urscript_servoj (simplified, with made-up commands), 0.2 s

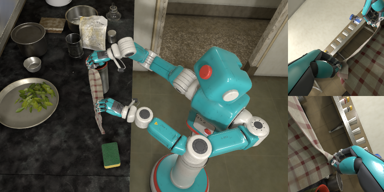R joints -19 69 74 116 51 -84 16, 280 -445 256, 33 -38 -87, 80 -37 46, 0, tips 10 33 79, 13 41 83, 2 38 81, -8 34 80, -19 36 72. L joints 95 -19 -82 64 -1 -23 86, 371 -289 255, 40 -74 -53, -31 44 -84, 0, tips 11 -31 80, 11 -37 82, 3 -36 82, -9 -32 80, -18 -34 72. Torso joints 291. Camera 657 142 1004, -46 -38 -80, -70 71 7
right: servoj([-0.3385, 1.2078, 1.2984, 2.0329, 0.8969, -1.4626, 0.2772])
right: rq_move(255)
right: set_thumb([0.010, 0.033, 0.079])
right: set_index([0.013, 0.041, 0.083])
right: set_middle([0.002, 0.038, 0.081])
right: set_ring([-0.008, 0.034, 0.080])
right: set_little([-0.019, 0.036, 0.072])
left: servoj([1.6585, -0.3352, -1.4294, 1.1153, -0.0192, -0.4023, 1.5074])
left: rq_move(255)
left: set_thumb([0.011, -0.031, 0.080])
left: set_index([0.011, -0.037, 0.082])
left: set_middle([0.003, -0.036, 0.082])
left: set_ring([-0.009, -0.032, 0.080])
left: set_little([-0.018, -0.034, 0.072])
set_torso([0.291])

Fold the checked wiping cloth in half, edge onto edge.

right: servoj([-0.3476, 1.1849, 1.2838, 2.0419, 0.8970, -1.4541, 0.2667])
right: set_thumb([0.013, 0.047, 0.070])
right: set_index([0.013, 0.027, 0.077])
right: set_middle([0.003, 0.034, 0.080])
right: set_ring([-0.008, 0.035, 0.080])
left: servoj([1.6272, -0.3361, -1.4248, 1.1156, -0.0516, -0.3991, 1.5063])
left: set_thumb([0.013, -0.048, 0.070])
left: set_index([0.013, -0.026, 0.077])
left: set_middle([0.003, -0.032, 0.080])
